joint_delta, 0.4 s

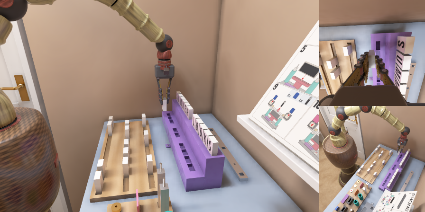R joints -15 38 22 69 0 52 -65, 704 178 952, -1 -1 -100, 98 -18 -1, 17. Torso joints 274. Base. Camera 395 -714 1303, 28 88 -38, 95 -31 -2

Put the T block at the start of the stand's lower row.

R493570486437501500506495 B500500500
